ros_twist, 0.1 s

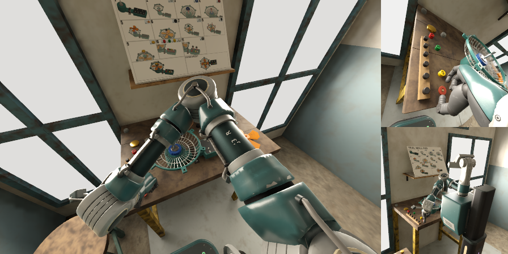R 313 67 11, 0 0 -100, 87 -49 0, 21, tips 17 22 106, 17 72 107, 6 43 74, -10 40 66, -21 39 60. Base. Head -21 43. Camera 70 -30 498, 71 -26 -66, -36 -93 -2

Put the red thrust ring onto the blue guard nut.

twist: {linear: {x: -0.009, y: -0.001, z: -0.012}, angular: {x: 0.00, y: 0.00, z: 0.00}}
gripper: {position: 0.015}
thumb: {thumb_x: 0.000, thumb_y: 0.000, thumb_z: 0.000}
index: {index_x: -0.007, index_y: -0.009, index_z: 0.000}
middle: {middle_x: 0.000, middle_y: 0.000, middle_z: 0.000}
ring: {ring_x: 0.000, ring_y: 0.000, ring_z: 0.000}
little: {little_x: 0.000, little_y: 0.000, little_z: 0.000}
cmd_vel: {linear: {x: 0.000, y: 0.000}, angular: {z: 0.00}}
head: {pan: 0.00, tilt: 0.00}
